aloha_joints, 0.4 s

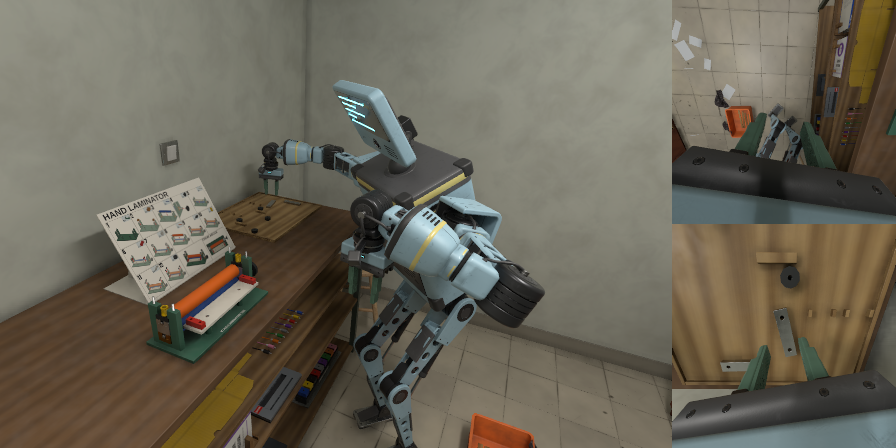R joints 102 91 -78 58 -89 89 -91, 330 -776 77, 0 0 -100, 85 -53 0, 40. L joints 127 71 -75 123 107 -109 -94, 380 338 221, 0 0 -100, 51 -86 0, 48. Torso joints 416. Base. Camera 742 987 719, -37 -84 -41, -92 38 5
[2.211, 1.244, -1.313, 2.147, 1.874, -1.898, -1.646, 0.44, 1.786, 1.582, -1.353, 1.011, -1.559, 1.558, -1.586, 0.37, 0.416, 0.000, 0.000, 0.000]

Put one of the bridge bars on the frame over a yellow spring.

[2.211, 1.244, -1.314, 2.148, 1.874, -1.898, -1.645, 0.44, 1.782, 1.581, -1.353, 1.003, -1.562, 1.552, -1.589, 0.37, 0.416, 0.000, 0.000, 0.000]
